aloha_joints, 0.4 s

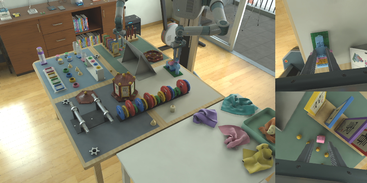R joints 72 75 -99 99 -99 65 28, 495 -542 842, 0 0 -100, -3 -100 0, 48. L joints 78 29 -89 95 79 -86 -58, 620 120 932, 0 0 -100, 82 -57 0, 31. Torso joints 782. Base. Camera 2344 649 2024, -68 -36 -64, -47 88 0
[1.364, 0.505, -1.546, 1.667, 1.380, -1.507, -1.016, 0.24, 1.263, 1.308, -1.725, 1.720, -1.728, 1.136, 0.487, 0.37, 0.782, 0.000, 0.000, 0.000]

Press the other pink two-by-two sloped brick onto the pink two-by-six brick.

[1.358, 0.498, -1.553, 1.656, 1.374, -1.506, -1.027, 0.00, 1.241, 1.292, -1.732, 1.704, -1.737, 1.110, 0.493, 0.37, 0.782, 0.000, 0.000, 0.000]
